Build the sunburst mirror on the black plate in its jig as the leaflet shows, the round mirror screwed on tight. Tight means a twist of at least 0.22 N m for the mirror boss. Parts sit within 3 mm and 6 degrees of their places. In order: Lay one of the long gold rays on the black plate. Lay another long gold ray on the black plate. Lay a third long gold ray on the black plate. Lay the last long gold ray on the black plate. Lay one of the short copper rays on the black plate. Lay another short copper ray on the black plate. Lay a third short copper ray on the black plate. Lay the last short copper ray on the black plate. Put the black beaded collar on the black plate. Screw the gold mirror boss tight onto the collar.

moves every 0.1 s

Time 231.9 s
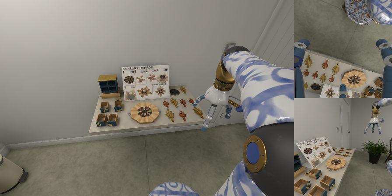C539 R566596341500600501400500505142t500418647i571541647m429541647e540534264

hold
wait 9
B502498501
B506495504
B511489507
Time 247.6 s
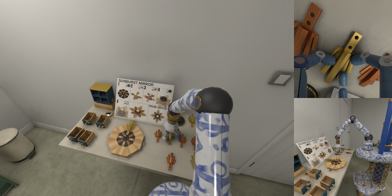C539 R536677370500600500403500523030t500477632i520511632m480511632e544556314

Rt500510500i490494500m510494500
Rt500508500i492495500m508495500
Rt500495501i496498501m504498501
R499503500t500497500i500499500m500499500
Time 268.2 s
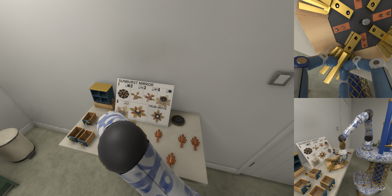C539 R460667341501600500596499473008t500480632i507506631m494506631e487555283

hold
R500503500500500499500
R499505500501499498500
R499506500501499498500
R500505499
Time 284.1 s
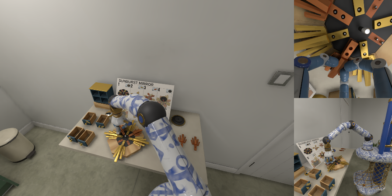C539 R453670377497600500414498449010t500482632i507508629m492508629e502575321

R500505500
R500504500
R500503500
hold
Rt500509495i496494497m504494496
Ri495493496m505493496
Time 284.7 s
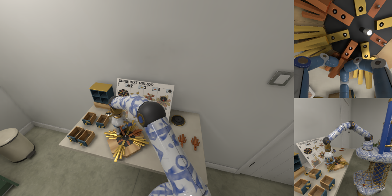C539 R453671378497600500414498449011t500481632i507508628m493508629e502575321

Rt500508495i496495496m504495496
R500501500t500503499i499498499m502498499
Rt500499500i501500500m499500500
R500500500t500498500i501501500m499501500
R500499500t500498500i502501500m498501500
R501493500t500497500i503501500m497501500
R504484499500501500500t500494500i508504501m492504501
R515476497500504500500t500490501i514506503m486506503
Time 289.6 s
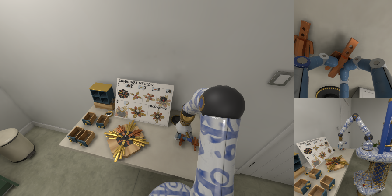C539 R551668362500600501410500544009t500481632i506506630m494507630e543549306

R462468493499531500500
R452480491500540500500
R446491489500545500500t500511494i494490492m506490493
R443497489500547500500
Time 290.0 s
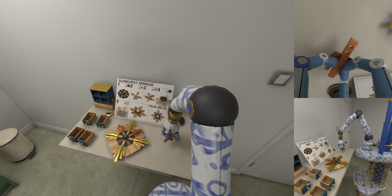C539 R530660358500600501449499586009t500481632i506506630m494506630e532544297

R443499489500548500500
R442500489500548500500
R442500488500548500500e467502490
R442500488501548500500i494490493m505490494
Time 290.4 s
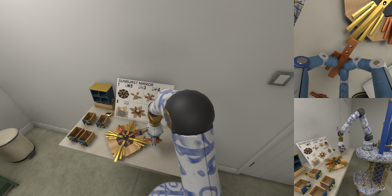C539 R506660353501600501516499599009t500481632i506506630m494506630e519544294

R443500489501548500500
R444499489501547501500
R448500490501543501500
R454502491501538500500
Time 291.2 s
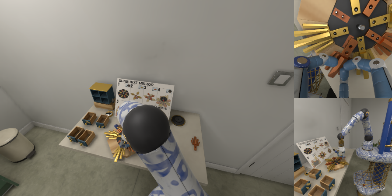C539 R475666347502600501587498549009t500480632i506506631m494506630e498551289

R501507500
hold
hold
hold
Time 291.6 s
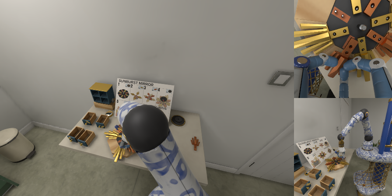C539 R475667347501600501587498550009t500480632i506506631m494506630e497551290

R500503500i497489494m503489495
R499506500500500501500
R499506500
R500505500500500501500
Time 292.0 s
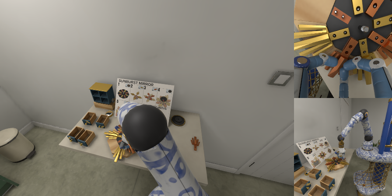C539 R475669347500600501587499550008t500480632i507506631m494506630e497552291

R501505500
R501505500
R500505500
R500505500
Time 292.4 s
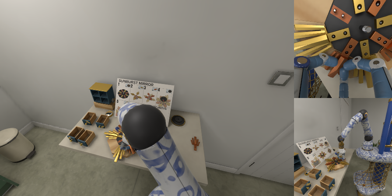C539 R475671347500600501587500550008t500480632i507506631m494506630e497553292

Rt500512492i498489494m501489495
hold
hold
Rt500507496i498496497m502496498
R500499499t500501500i500500501m500500501
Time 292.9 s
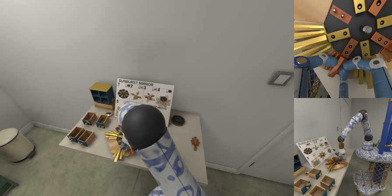C539 R475672347500600501587500550009t500480632i507506631m494506630e496553292

Rt500499500i501501500m499501500
R500498500t500498500i502501500m498501500
R501492501500499500500t500498499i502501499m498501499
R504484501500497500500t500497500i502501500m497501500
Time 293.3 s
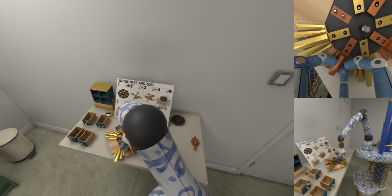C539 R475669347500600501586500551013t500478632i509507631m492507630e497552292

R515476501500490500500t500492500i511506501m488506501
R528473502499482500500t500489503i516508502m483508502
R543480505499472500500i516507501m484507501
R555491506499464500500t500496500m489504501
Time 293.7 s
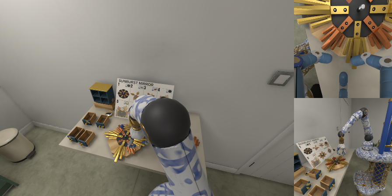C539 R489660349499600501566500575042t500467634i523514632m477514632e507546290

R562498507500460500500t500501499
R565499507500458500500
R565500507499457500500
R565500507499456499500
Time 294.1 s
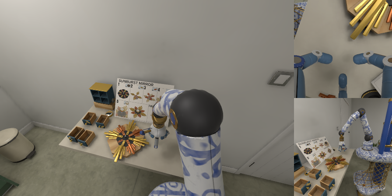C539 R516660351499600500511500599045t500469633i526515632m473515632e522543292

R565500506500456499500
R566500506500457500500e526500506
R566500507500457500500
R565501507500457500500
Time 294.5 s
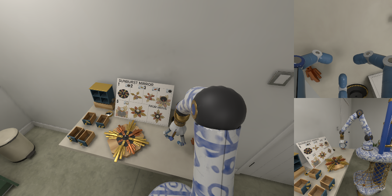C539 R544660354499600500450499587045t500469633i526515632m473515632e534543295

R565506507500457499500
R563512506500458499500
R554521506500464500500
R543527505501471500500
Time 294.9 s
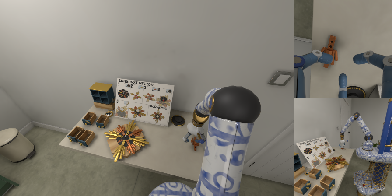C539 R569667357499600499412499547045t500469633i526515632m473515632e547547301

R527525503501481499500
R514517501501490499500
R505508501501496499500
hold
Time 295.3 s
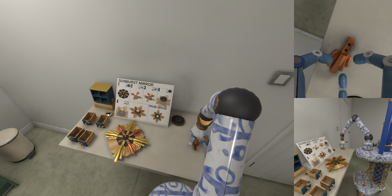C539 R575673357500600500406500534045t500469633i526515632m473515632e554551306

hold
hold
R500507501500499500500t500501499i498499500m502499500
R500513502t500507499i493496500m507496500
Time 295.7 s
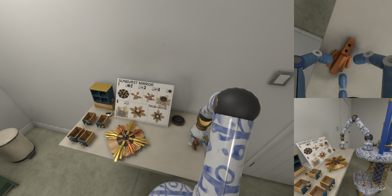C539 R575675358500600500406500533044t500469633i526515632m474515632e554552307

R500512501500499500500t500510499i490494500m510495500
R500507500t500510500i490494500m510495500
Rt500510500i490494500m510495500
Rt500509501i491495501m508495501
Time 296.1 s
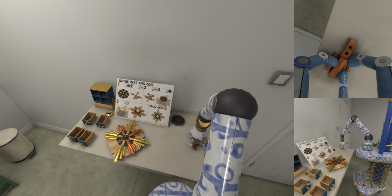C539 R575677358500600500406500533019t500481632i514508632m486509632e555553309

Rt500499499i498499498m502498498
R499503500t500501496i495497494m505496494
Rt500505494i492494490m509494490
Rt500505496i493495493m507495493
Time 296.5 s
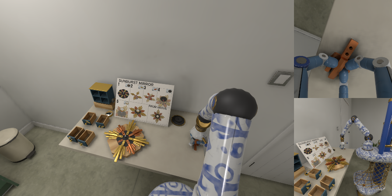C539 R575677358500600500406500533012t500481629i509507628m491508628e555554309

Rt500509497i493494496m507494496
Rt500510497i495493498m504493499
R500498500
R500496500t500511495i496492497m504492497
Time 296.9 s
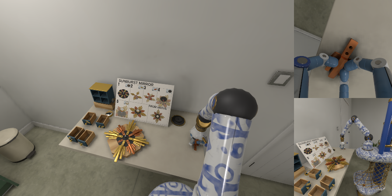C539 R575677358500600500406500533010t500481632i508507629m492507629e554553308

R498491500500499500500
R495483500500497500500
R484471499500491500500i496491495m504491495
R471463498500484500500
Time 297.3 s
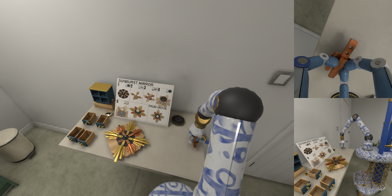C539 R570668357500600501403500524010t500481632i507507630m492507630e552550304

R455468498500475500500
R442479497499468501500i497490495m503491495
R434490497499464501500
R430497496499462501500
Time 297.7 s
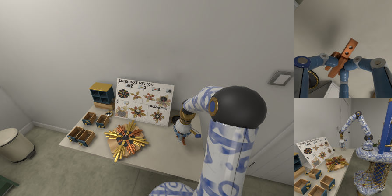C539 R545660356500600500403500477010t500481632i507507630m492507630e544544296

R430500496500461501500e479499500
R430500496500461501500
R429499496500461501500t500511493i498490495m502491496
R430499497499461501500
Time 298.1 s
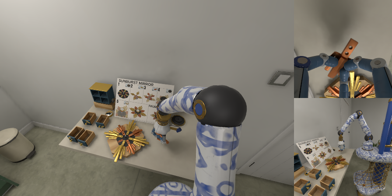C539 R515660355500600500431500428010t500481632i507507630m492507630e536544297

R430500497499461501500
R430500496500461501500t500511492i499489495m501491496
R430500496500461501500
R430500496500462501500
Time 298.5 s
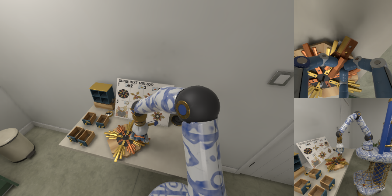C539 R486660353501600499481499402010t500480632i507506630m492506630e527548303

R429500497500462501500i500489496m501491497
R431500496500462501500
R437501496500465501500
R445502497500469501500t500512492i500490496m500491497
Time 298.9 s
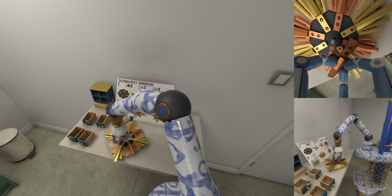C539 R458660352502600499534498406010t500480632i508506630m493506630e516557311

R460508498500478501500
R475514499500486501500
R489515500
R496512500501498501500
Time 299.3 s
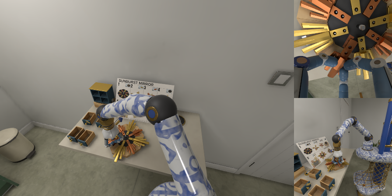C539 R448666351502600499550498414010t500480632i508506630m493506630e509564315

R500506500
hold
hold
hold
hold
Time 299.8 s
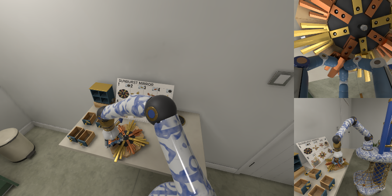C539 R448667351501600499550499414010t500480632i508506630m493506630e509564316

R502502500499501500500
R502504500498501500500
R502505500
R501505500
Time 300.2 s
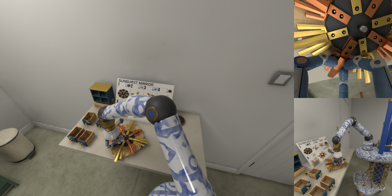C539 R449668351501600498550497413010t500480632i508506630m493506630e509565317

R500504500e497500499
R500503500t500513491i500490497m499491497
R500503500
R500505500
